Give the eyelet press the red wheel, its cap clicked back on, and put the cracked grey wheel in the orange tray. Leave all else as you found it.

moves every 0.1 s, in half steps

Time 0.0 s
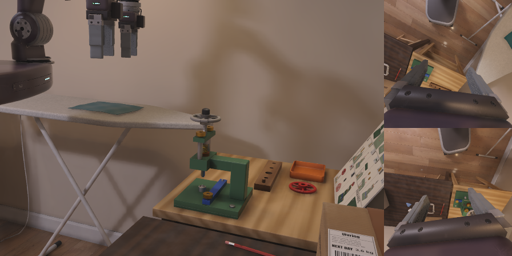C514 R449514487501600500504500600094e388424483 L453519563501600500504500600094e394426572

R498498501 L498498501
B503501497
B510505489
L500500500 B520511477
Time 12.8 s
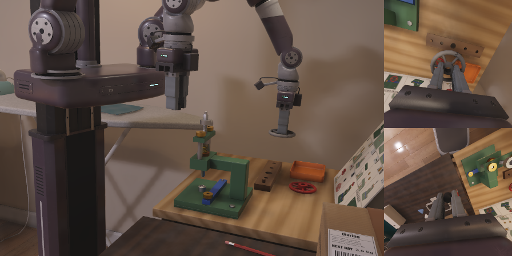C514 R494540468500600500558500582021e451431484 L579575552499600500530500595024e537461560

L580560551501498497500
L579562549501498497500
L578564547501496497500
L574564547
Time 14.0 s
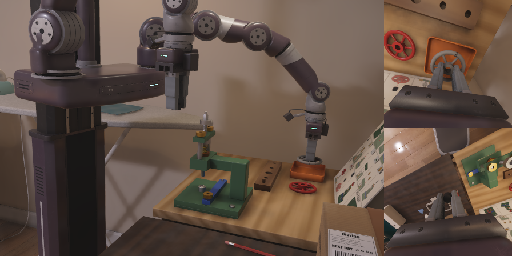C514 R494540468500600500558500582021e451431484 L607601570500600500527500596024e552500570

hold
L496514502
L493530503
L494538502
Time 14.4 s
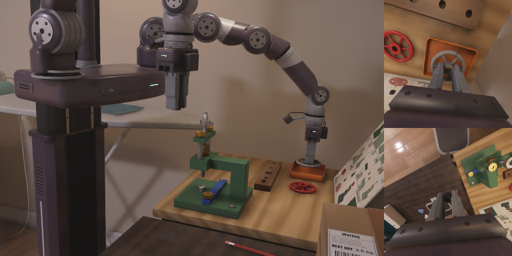C514 R494540468500600500558500582021e451431484 L606604570500600500527500596024e552503570

L496536502
L496532502
L496524500
L497510499
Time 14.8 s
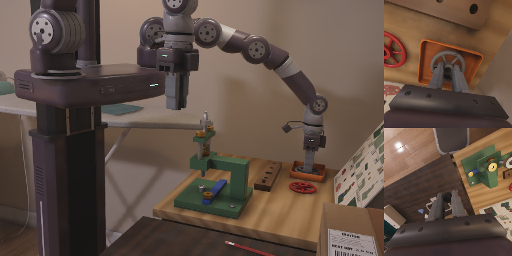C514 R494540468500600500558500582021e451431484 L606612570500600500527500596024e552510570

hold
hold
L497500499498500501514
hold
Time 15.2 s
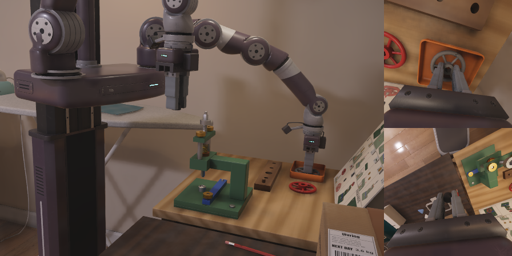C514 R494540468500600500558500582021e451431484 L606612570500600500527500596033e552511570

hold
L498498501
L498494501
L498478501
L496460495
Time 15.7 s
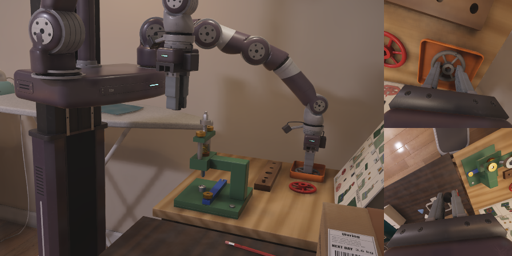C514 R495540468500600500558500582021e451431484 L606611570499600500527500596038e552509571

L489450479
L480450457
L472460434500498500500
L465476417500496500500
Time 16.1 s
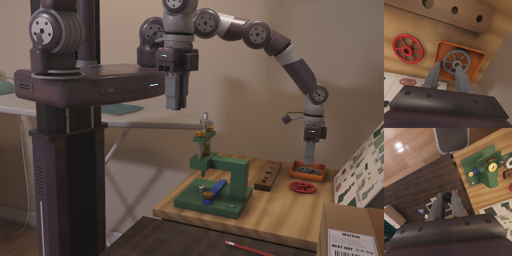C514 R494540468500600500558500582021e451431484 L603601562500600500527500596038e551497565

L463488411500496500500
L465494413500496500500
L467504416
L470514428500498500500
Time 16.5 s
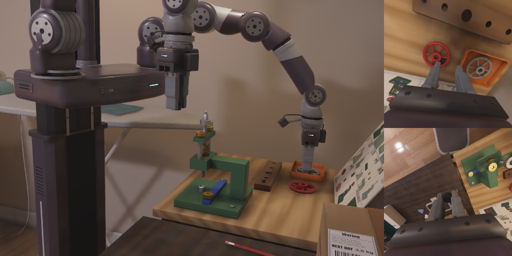C514 R494540468500600500558500582021e451431484 L596600543501600500524500597038e548493554

L478522453
L489522479
L496514495498500501500
hold
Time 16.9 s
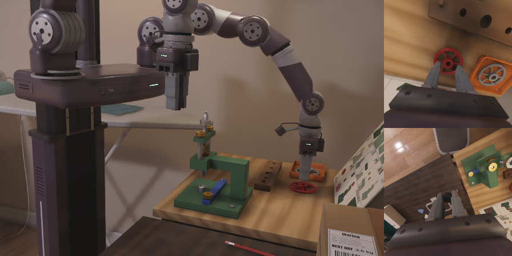C514 R494540468500600500558500582021e451431484 L593605537500600500524500597038e547496550

hold
hold
hold
hold
L500516500
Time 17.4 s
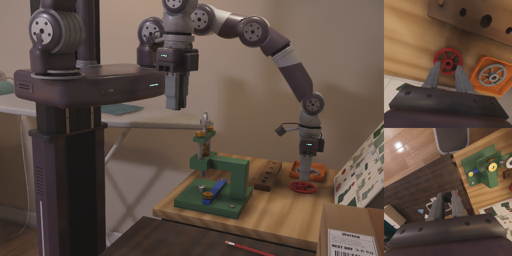C514 R494540468500600500558500582021e451431484 L593605537500600500524500597038e547496550

L498532501500498500500
L496536502
L498526501
L498514501
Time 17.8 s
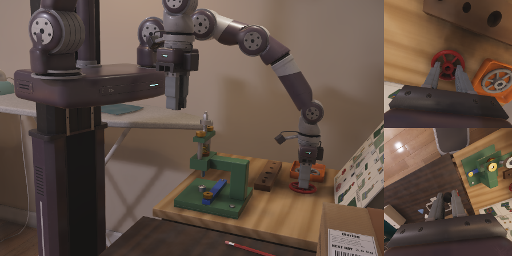C514 R494540468500600500558500582021e451431484 L593612537499600500523500597038e548503550

hold
L497498499
hold
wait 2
L498498501500500500462
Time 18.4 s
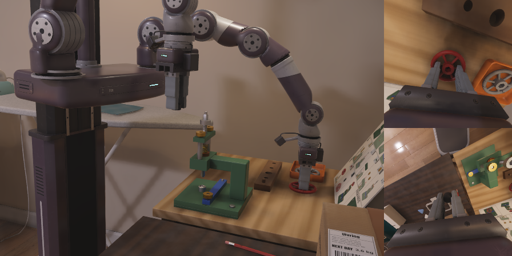C514 R494540468500600500558500582021e451431484 L593613537500600500523500597038e548504550

hold
hold
hold
L497484499
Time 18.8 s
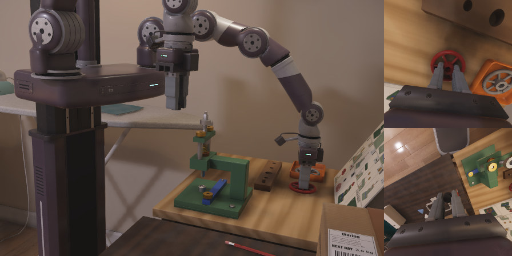C514 R494540468500600500558500582021e451431484 L593613537500600500523500597024e548504550

L496462500
L483438496
L461422490
L443414483
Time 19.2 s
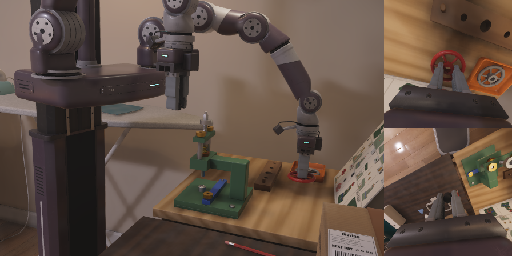C514 R494540468500600500558500582021e451431484 L590602536501600500523500597024e546491549

L431412479501504502500
L423414478
L422416479501504502500
L423418478501504502500
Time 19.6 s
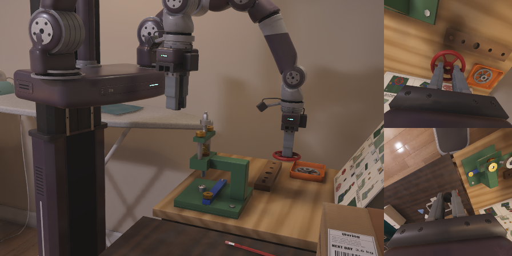C514 R494540468500600500558500582021e451431484 L575584531501600500525500597024e537469546

L421418477501504502500
L421420477501504502500
L421420477501504502500
L419422478501504502500
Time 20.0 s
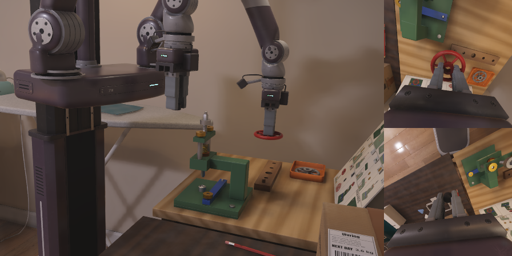C514 R494540468500600500558500582021e451431484 L559566526501600500528500596024e523451545

L417422478501504502500
L416424477499506503500
L416428475
L413432474501504502500
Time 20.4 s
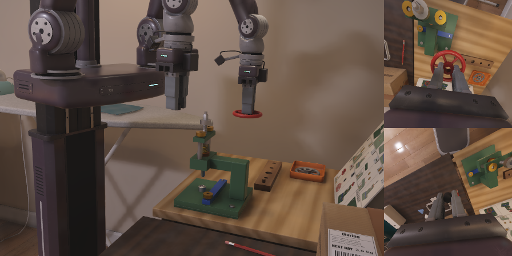C514 R494540468500600500558500582021e451431484 L541551521501600500531500595024e506438547

L409438473
L404454473501504502500
L399478471
L414502475500502504500
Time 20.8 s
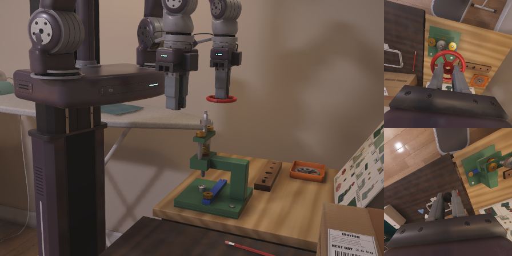C514 R494540468500600500558500582021e451431484 L521541515502600500533499594024e491431549

L441524484
L470530491e504508474
L488524498e507508480
L496512502e504504490
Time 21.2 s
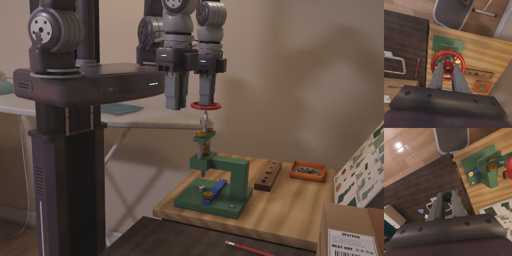C514 R494540468500600500558500582021e451431484 L514546512500600500534500594024e491432545

L498504501e500504496
Le499500498
hold
hold
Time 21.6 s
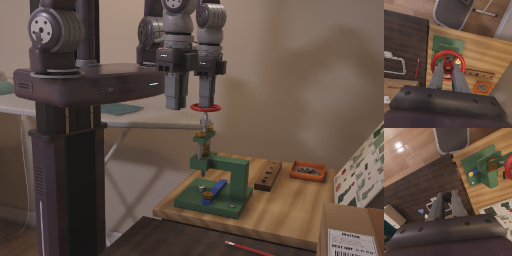C514 R494540468500600500558500582021e451431484 L513547512500600500534500594024e491433545

L499508503500502500500
L499516503
L501516502
L500514500499500498500
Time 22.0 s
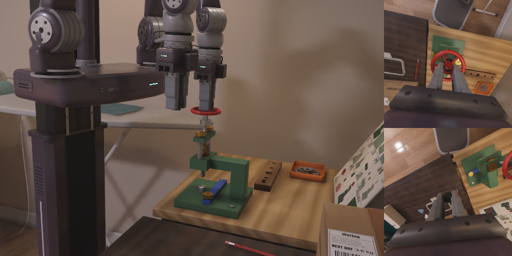C514 R494540468500600500558500582021e451431484 L514550512500600500534500594024e492434543

L498514501
L496514502
hold
hold
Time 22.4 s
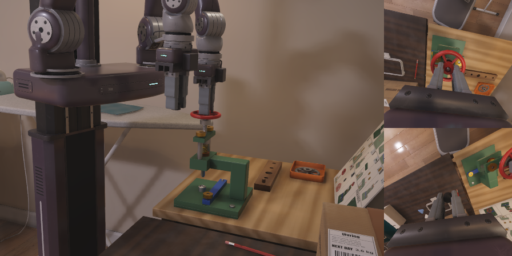C514 R494540468500600500558500582021e451431484 L514552512501600500534500594024e493435542

hold
L498514501
L498522501
L498526501
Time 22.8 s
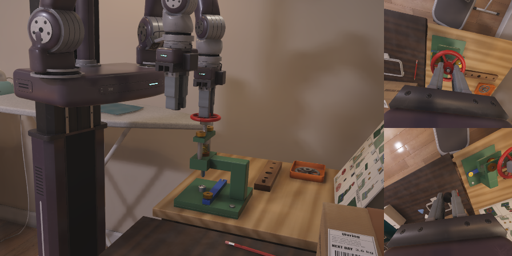C514 R494540468500600500558500582021e451431484 L514555512501600500534500594024e494436541

L498522501
L498514501
L498510501
L498504501
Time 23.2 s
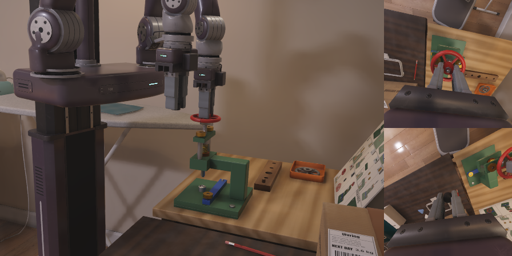C514 R494541468500600500558500582021e451431484 L514555512501600500534500594024e494436540

L498498501
hold
hold
L498498501500500500514
hold
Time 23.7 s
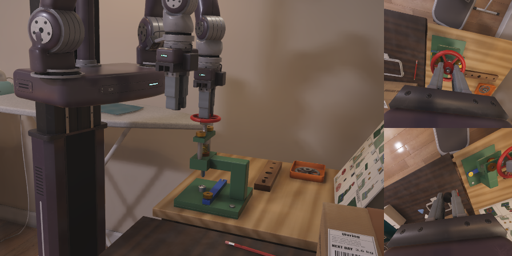C514 R494540468500600500558500582021e451431484 L514555512500600500534500594024e494436540

hold
hold
L498494501
L499474503
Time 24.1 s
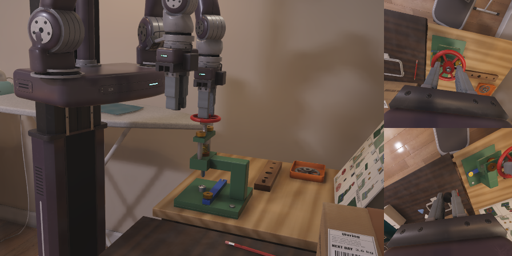C514 R494540468500600500558500582021e451431484 L514554512500600500534500594038e494436541

R500498504 L502452506
R507498521 L521442524
R515500541 L545444544
R525502565 L565454562
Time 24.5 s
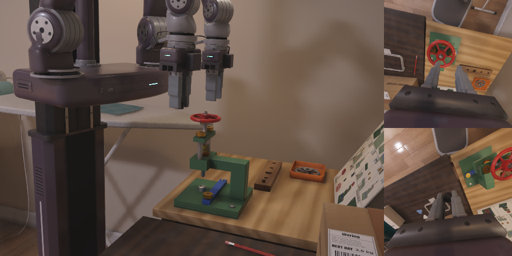C514 R497541474500600500558500582021e452431486 L520542518500600500535500594038e491431550

R534502581 L576466572
R537502589 L580476577
R536504591 L581482579
R536506591 L579488575502500499500
